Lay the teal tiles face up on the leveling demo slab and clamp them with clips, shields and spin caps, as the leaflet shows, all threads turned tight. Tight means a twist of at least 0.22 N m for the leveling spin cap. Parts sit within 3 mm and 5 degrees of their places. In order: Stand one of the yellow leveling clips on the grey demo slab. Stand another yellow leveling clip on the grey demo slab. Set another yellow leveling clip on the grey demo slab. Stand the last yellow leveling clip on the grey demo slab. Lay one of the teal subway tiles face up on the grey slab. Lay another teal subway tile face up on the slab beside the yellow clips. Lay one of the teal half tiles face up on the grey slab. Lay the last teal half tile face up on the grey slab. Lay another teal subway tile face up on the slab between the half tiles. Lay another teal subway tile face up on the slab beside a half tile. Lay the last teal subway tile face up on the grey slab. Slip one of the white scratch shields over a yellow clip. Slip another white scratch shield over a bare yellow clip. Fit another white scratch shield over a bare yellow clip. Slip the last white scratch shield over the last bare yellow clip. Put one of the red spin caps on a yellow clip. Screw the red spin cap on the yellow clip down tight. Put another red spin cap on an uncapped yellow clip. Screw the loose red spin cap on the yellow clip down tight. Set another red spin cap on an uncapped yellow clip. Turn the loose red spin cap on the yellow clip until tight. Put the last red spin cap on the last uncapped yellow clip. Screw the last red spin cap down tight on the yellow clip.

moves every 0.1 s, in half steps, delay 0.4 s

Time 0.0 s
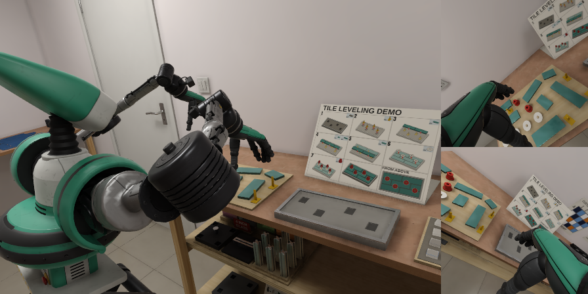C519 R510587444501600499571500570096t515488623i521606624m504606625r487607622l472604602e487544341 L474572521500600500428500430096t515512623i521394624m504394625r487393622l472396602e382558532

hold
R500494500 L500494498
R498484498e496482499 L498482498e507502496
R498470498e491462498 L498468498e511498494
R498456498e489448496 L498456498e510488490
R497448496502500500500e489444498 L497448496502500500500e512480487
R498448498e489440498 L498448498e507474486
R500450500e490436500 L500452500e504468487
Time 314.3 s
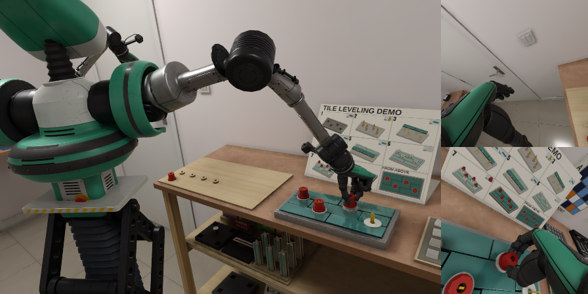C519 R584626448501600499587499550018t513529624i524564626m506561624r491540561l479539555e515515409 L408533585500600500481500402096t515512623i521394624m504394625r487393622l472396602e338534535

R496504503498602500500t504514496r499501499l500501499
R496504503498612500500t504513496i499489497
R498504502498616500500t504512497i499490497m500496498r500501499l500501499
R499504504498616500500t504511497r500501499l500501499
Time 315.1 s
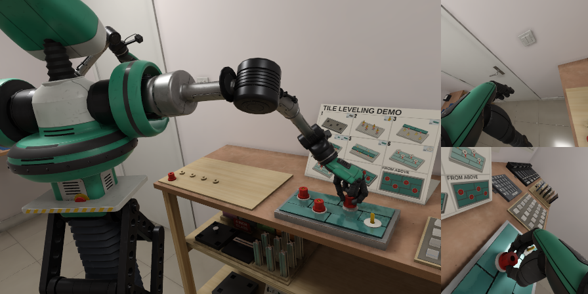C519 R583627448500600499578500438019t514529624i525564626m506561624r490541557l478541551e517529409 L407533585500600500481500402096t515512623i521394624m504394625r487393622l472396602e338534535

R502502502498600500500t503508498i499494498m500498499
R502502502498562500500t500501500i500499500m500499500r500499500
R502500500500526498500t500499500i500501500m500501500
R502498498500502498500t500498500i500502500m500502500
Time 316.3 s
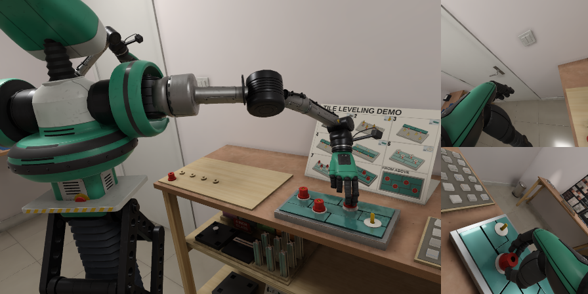C519 R583626449499600499474499403030t514524624i525570626m506567624r490542557l478541552e525538439 L408533585500600500481500402096t515512623i521394624m504394625r487393622l472396602e338534535

R499498496502386500500r500500502e483474395 Le500498500
R500498498500380498500r500500502
R500500500500380498500r500500502l500500502
R502500498500380498500
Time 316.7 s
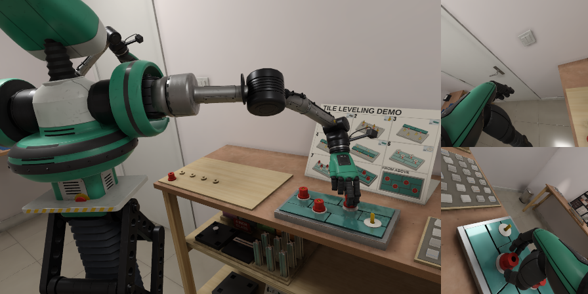C519 R583627449500600499494499400035t515521624i524572626m506571625r490541562l478540556e525537436 L408533585500600500481500402096t515512623i521394624m504394625r487393622l472396602e338534535

R502500498500380500500r500500502e461470418
R502500498500380500500l501499501
R502498498500380500500
R504498497500386500500
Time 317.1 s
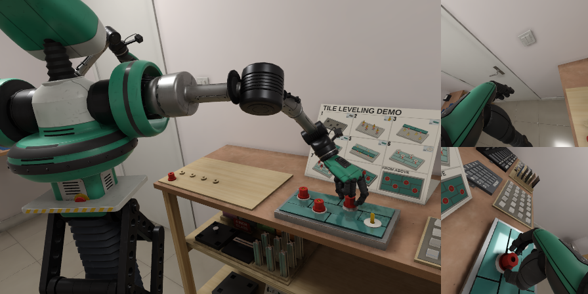C519 R583627449501600499571499429035t515521624i524572626m506571625r490541564l478540558e520532416 L407533585500600500481500402096t515512623i521394624m504394625r487393622l472396602e338534535

R504498497502410500500
R504498499502438500500
R504498499502456500500
R504498499502460498500
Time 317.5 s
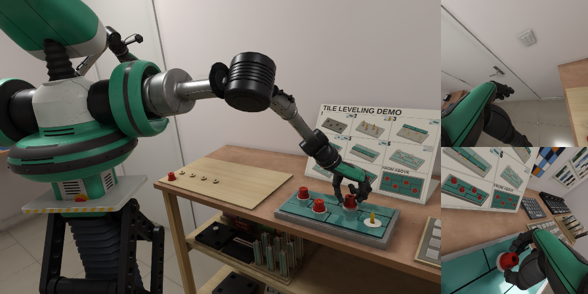C519 R583627449501600498600500506035t515521624i524572626m506571625r490541566l479539560e513525402 L407533585501600500481500402096t515512623i521394624m504394625r487393622l472396602e338534535

R504500499500460498500
R502500502500450500500
R503500504500424500500
R500500502500402502500t500503501i500495500m500496500
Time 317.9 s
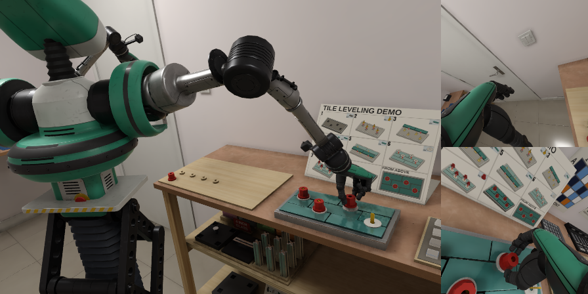C519 R584626449501600499588499548035t515521624i524572626m506571625r490541566l479539560e514518405 L408533585500600500481500402096t515512623i521394624m504394625r487393622l472396602e338534535

R498502502498388502500t500508501i500494500m500495500
R498502500498392502500t500505500i500493500m500495500
R498500498500428502500t500506500i500495500m500495500
R500498498500468500500t501504499i500498499m500499499
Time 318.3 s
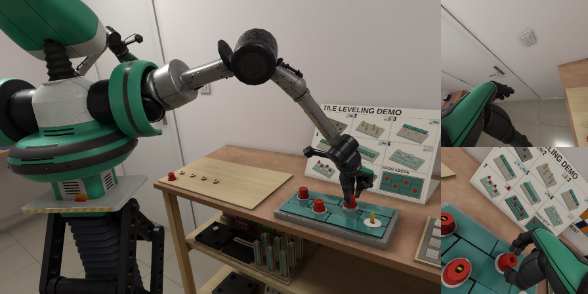C519 R585626449503600499558499582035t515521624i524572626m506571625r490541566l479539560e519514417 L407533585500600500481500402096t515512623i521394624m504394625r487393622l472396602e338534535

R500498500500496500500t501512497i499494498m500496498r500500498l500501498
R500500500500516500500t502519494i498490497m499494497r500500497l500500497
R500500500502558500500t501520493i498488496m499492497l501500497
R500500500502598500500t502520493i498486496m500492497r499500497l501500497e480434459
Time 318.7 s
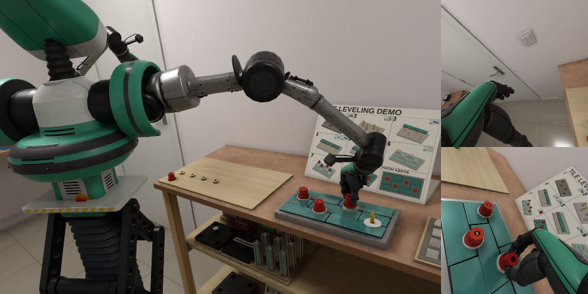C519 R585626450502600499500501600024t515527625i524566626m506565625r490541566l479539560e523525425 L408533585500600500481500402096t515512623i521394624m504394625r487393622l472396602e338534535

R499500496502614500500r499500497
R499498496502610498500l500500498
R497498496500586500500r500500497l500500498
R497498496498560502500
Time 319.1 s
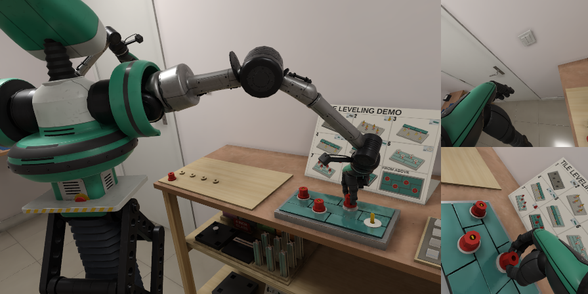C519 R585626449502600500525500597019t514530624i524565625m506563624r491541563l479539557e522523424 L408533585500600500481500402096t515512623i521394624m504394625r487393622l472396602e338534535

R498500498498544500500t505519495i498488497r500501497l500501498e472536430
R498500498498542500500t505513497i498491498m499496499l500501498
R498500498500542500500t505511497m499497499r500501498
R498500498500542500500t505510497i498493497r500501498l500501498
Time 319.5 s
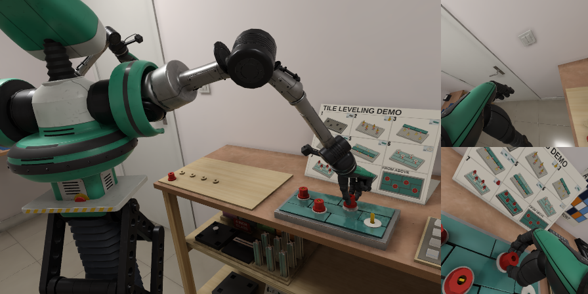C519 R584627449502600500581499559019t513530624i525565625m507563624r490540560l479539554e517514413 L407533585500600500481500402096t515512623i521394624m504394625r487393622l472396602e338534535

R498502500500566500500m500497499e501528496
R498504502500598500500t504511497i498491497r500501499l500501499
R496502503500618500500t504515496i498488497m500495498r500501500
R496502503498624500500t504519494i498487496m500493497
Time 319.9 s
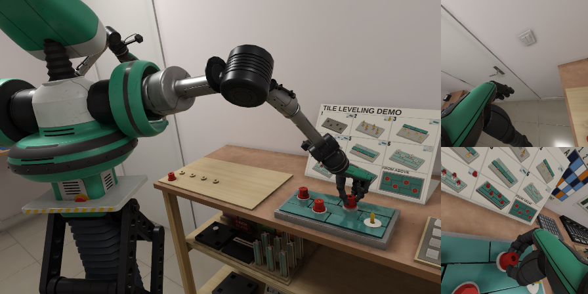C519 R583627448501600500595499532019t514530624i524565626m506563624r490541557l478540552e512522401 L407533585501600500481500402096t515512623i521394624m504394625r487393622l472396602e338534535

R499502504498624502500t504520494i497486496
R499502504498624502500i497486496
R499502504498624502500
R499502504498624502500
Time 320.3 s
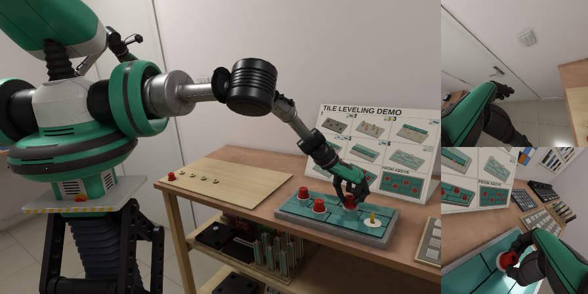C519 R583627448501600500594499465019t515530624i524566625m506563624r490542556l478542551e514528403 L407533585501600500481500402096t515512623i521394624m504394625r487393622l472396602e338534535

R501502504498622502500
R500502502498618500500t504517495i498488497m500495499
R500502502500588500500t502508498i499495499m500498499
R500500500500546500500t501500500i500501500m500501500
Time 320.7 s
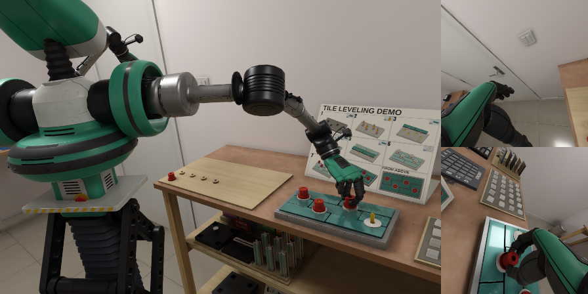C519 R583627449500600500533500406019t514530624i524565625m506562624r490543556l478542551e522533420 L407533585500600500481500402096t515512623i521394624m504394625r487393622l472396602e338534535

Rt500499500i500501500
R500498498500496500500t500499500i500502500m500502500
R500498498500492500500t500498500i500502500m500502500
Rt500497500i500504500m500504500
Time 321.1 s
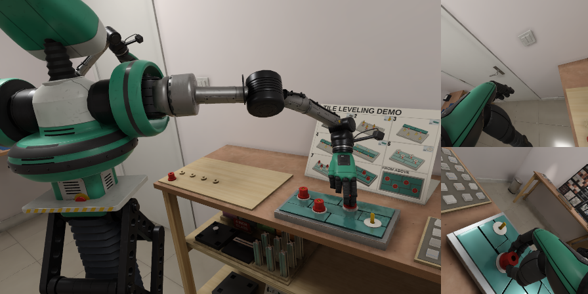C519 R583627450501600499464500407020t514529624i524565626m506562624r490543556l478542551e525539441 L408533585500600500481500402096t515512623i521394624m504394625r487393622l472396602e338534535

Rt501494500i500505500m500506501r500499502l500499504
Rm500506501r500498506l500499503
Rt501497500r500499505l501498506
R502498498500480500500r500499503l501499503
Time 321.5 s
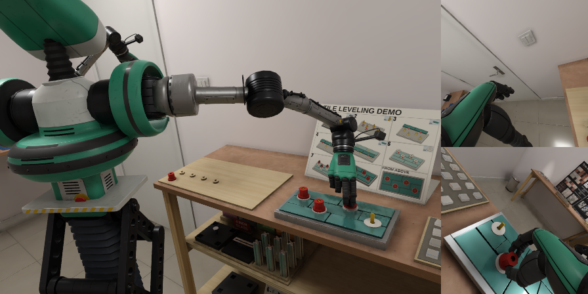C519 R583627450500600499464499407025t514527624i524568626m506565624r490543556l478542551e525539442 L407533585500600500481500402096t515512623i521394624m504394625r487393622l472396602e338534535

R501498496500436500500r500500502l500500503
R501498496502400502500r500500502l500500502
R502498500502384500500r500500502e483478395
R502498498502382500500r500500502
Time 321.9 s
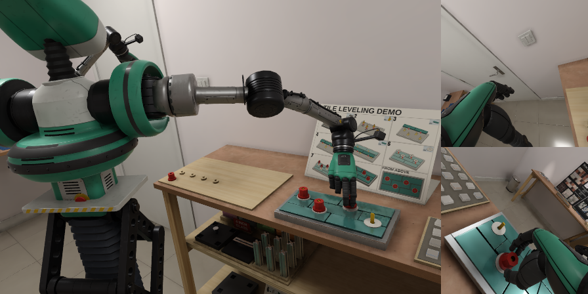C519 R583627450500600499465499406035t515522624i524572626m506571625r490541561l478540556e525539442 L408533585500600500481500402096t515512623i521394624m504394625r487393622l472396602e338534535

R500500500500382500500r500500502l501500501e469484398
R500500498500384498500
R500500500502382498500r500500502l500500501
R501500496502382500500
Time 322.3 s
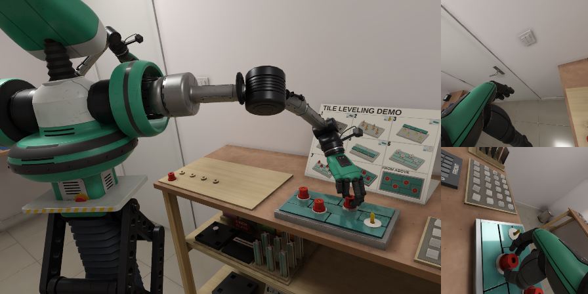C519 R583627449500600499532499405035t515522624i524572626m506571625r490541564l478539558e523534426 L408533585500600500481500402096t515512623i521394624m504394625r487393622l472396602e338534535

R502498498502382500500
R502498498502396498500
R504498497502426498500e486480482
R504500497500450500500
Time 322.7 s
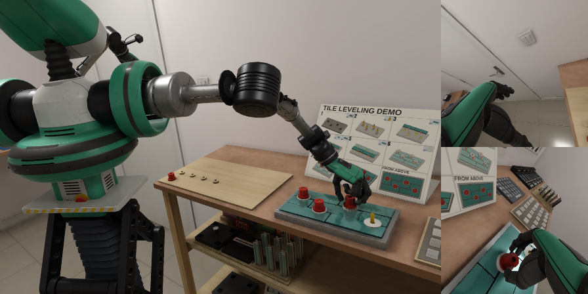C519 R584627449500600499592500460035t515522624i524572626m506571625r490541566l479539559e517530408 L408533585500600500481500402096t515512623i521394624m504394625r487393622l472396602e338534535

R504500497500460500500
R502500500500460500500
R502498500502460500500
R502498500502462500500
